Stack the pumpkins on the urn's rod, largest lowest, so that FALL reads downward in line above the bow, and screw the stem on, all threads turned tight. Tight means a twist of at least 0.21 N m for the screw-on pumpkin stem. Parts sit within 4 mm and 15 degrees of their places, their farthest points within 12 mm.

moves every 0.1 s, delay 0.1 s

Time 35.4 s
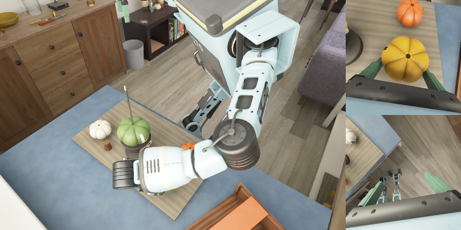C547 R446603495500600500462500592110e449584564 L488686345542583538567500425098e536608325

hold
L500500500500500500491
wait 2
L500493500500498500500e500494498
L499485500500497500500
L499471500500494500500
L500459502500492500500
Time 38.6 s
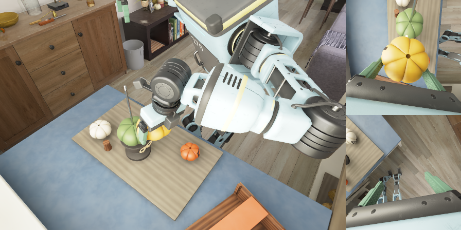C547 R446604495500600500462500592110e449584564 L488625351479597513572506569098e572584319

L500482502501482505500
L500482503501482506500
L500482502501482506500
L500482502502482506500
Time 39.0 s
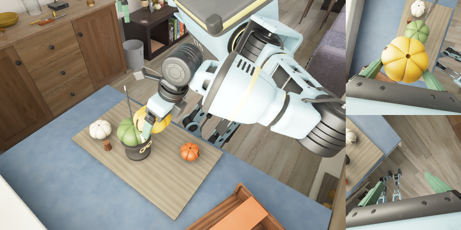C547 R446603495500600500462500592110e449584564 L488617352469595506550511586098e575583319

L500482502503482507500
L500482503503483507500e508496501
L500482503503483507500e507494501
L500481503504483507500
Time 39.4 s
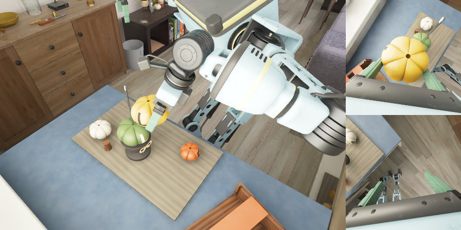C547 R446604495500600500462500592110e449584564 L488609353459591500524511596098e577582320

L500481502504483508500
L500482502504483508500
L498483504505483507500
L496485508505483506500
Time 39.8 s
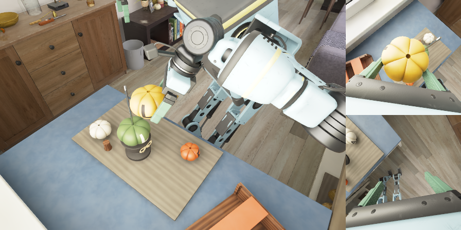C547 R446603495500600500462500592110e449584564 L487602354450586493498506600098e578580320

L492489511504482505500
L488493515503481503500
L484497519502481501500
L481500523501481500500e455473508
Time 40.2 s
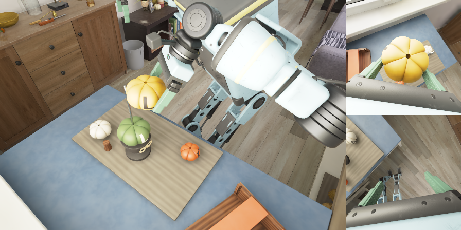C547 R446603495500600500462500592110e449584564 L484597359448584484471500596098e566574320

L480503525500481500500e451471513
L479503525500480500500
L479503525500481500500
L480503524499481501500
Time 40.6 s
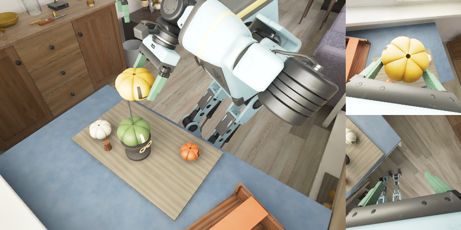C547 R446603495500600500462500592110e449584564 L475599369455584470445501583098e545562327

L481502523499482502500
L483502521499484502500
L488501515499489502500
L493501509499494502500
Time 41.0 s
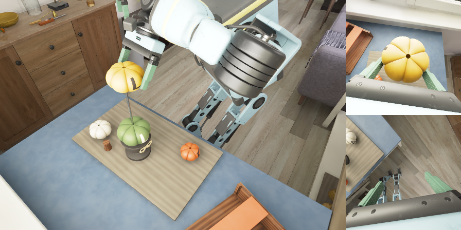C547 R446604495500600500462500592110e449584564 L468600378462583459427501569098e531557335

L497500504500497501500e495495506
hold
hold
L500500500500500500500
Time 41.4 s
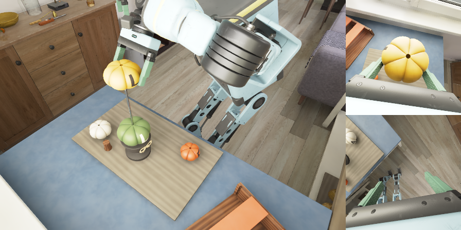C547 R446604495500600500462500592110e449584564 L466600380463582456423500564098e527555338

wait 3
L500501500501500499500
L500503500502501498500
L500506500502501498500
L500509500
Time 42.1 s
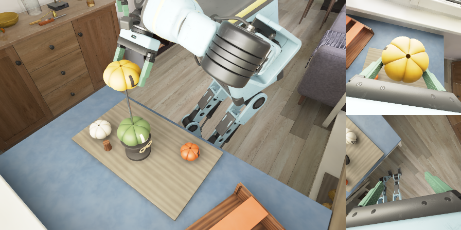C547 R446603495500600500462500592110e449584564 L465601380465583458424500565098e527556338

L500515500
L500521500
L500531500
L500540500e492517497
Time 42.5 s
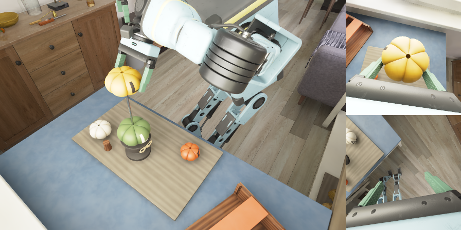C547 R446603495500600500462500592110e449584564 L465609380465584458424500564098e525561337

L500545499e492518497
L500546500e491519498
L500547500
L500546500
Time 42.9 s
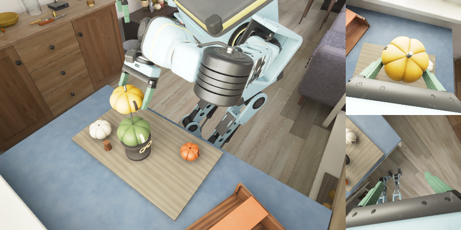C547 R446604495500600500462500592110e449584564 L466628380465584458424500564098e521570336

L500538500
L500530500
L501520500
L501512500
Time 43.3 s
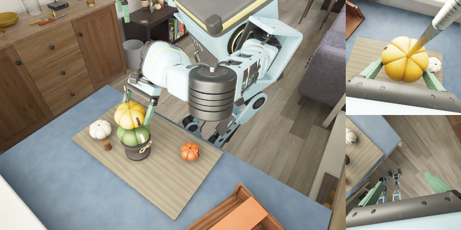C547 R446603495500600500462500592110e449584564 L466644380465584458424500564098e518578335

L500505500
hold
hold
L500500500500500500512
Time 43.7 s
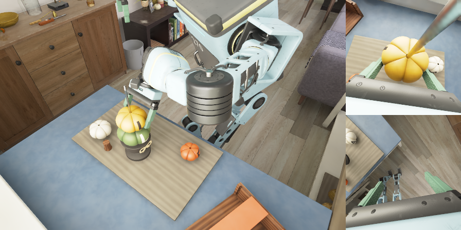C547 R446603495500600500462500592110e449584564 L466646380465584458423500564098e518579335

hold
hold
hold
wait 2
L502499503e498494503
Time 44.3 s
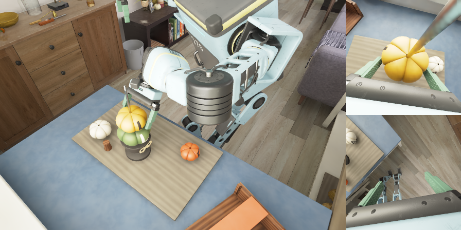C547 R446604495500600500462500592110e449584564 L466646380465584458423500564110e518579335

L506497508e496495504
L513493516e493494507
L519491522
L521488525
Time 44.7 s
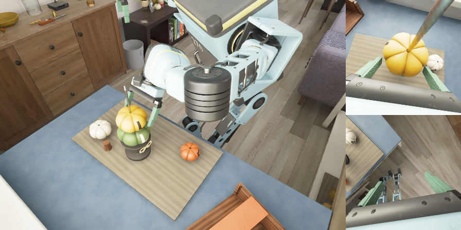C547 R446604495500600500462500592110e449584564 L469644384465584458424500564110e516577337

L521491524
L515492518
L510495511
hold
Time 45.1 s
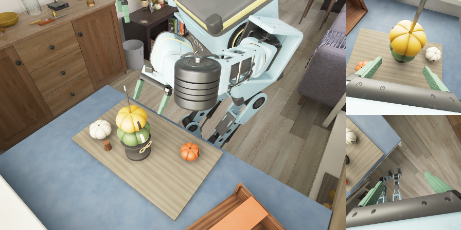C547 R446604496500600500462500592110e449584564 L477640394465584458424500564110e510574343

hold
hold
hold
hold
B499498506
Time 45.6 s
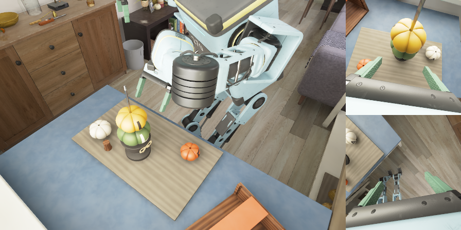C547 R446603495500600500462500592110e449584564 L478639394465584458424500564110e510574343

B499493516
B498488528
L500500502 B497484539
B496480549
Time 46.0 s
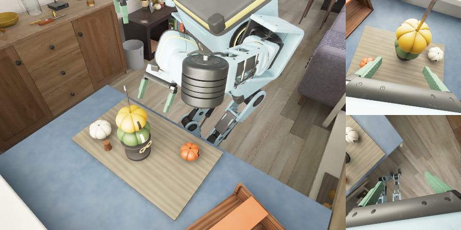C547 R443604491500600500455500589110e441584560 L482639393468584456419500558110e518574344

B495476558
B495473566
B495471572
L499500500 B495469576
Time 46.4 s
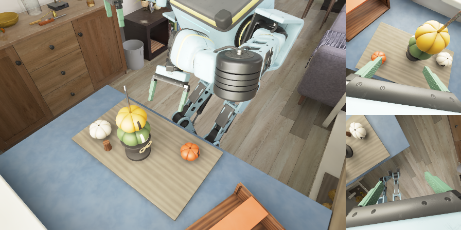C547 R437603481500600500439500579110e422584548 L495639392477584451409500542110e539574350

B495467579
B495467579
B495468579
B495469576
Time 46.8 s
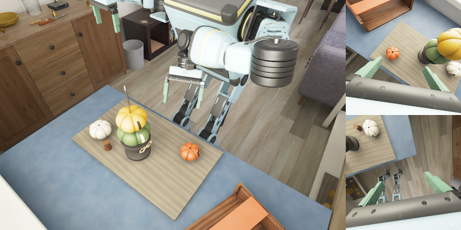C547 R433603466500600500422500563110e403584527 L510639393489584446402500520110e563574363

B495471571
B496474565
B496477557
B496480549
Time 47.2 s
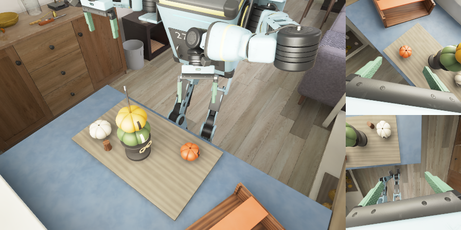C547 R432603453500600500411500546110e391584507 L522639396500584445400500500110e580574378

B497484538
B498489527
B499494515
hold
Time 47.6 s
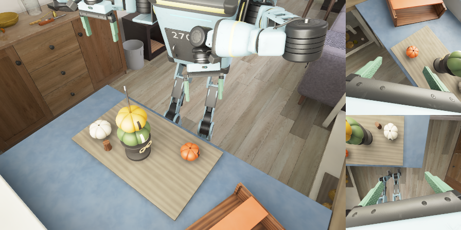C547 R433604447500600500407500538110e386584498 L527639399505584446400500491110e586574385

hold
hold
hold
hold
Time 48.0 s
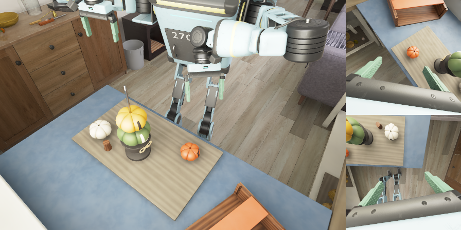C547 R433603447500600500408500538110e386584498 L527639399505584446400500491110e586574385

R499504497500502499500 L499503498501502500500
R498509494500504498500e499500505 L498506495502504499500
R495518488501508495500e499499508 L496512491503507499500
R492525482501512493500e498501510 L493516488504510499500
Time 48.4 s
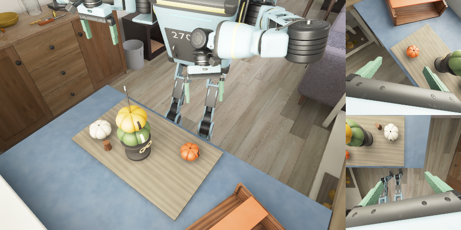C547 R432607444504600500410503544110e386584500 L526642397502585448400501497110e589576385

R490531478501514492500e498507507 L491521485505513499500
R490532476501516492500 L490523482506515499500
R490535476502516491500 L490526482506517499500
R490535475503516491500 L490524481505517499500
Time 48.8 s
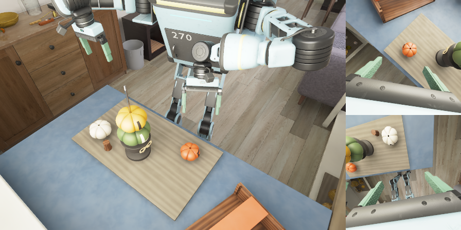C547 R428621435516599501423512563110e386589500 L522652390493589456402502518110e595582385

R490534476503516491500 L491522483504515500500
R490534476503516491500 L492518486503512500500
R490534476504516491500 L495513491502509500500
R490534476505516492500 L497508495502506500500
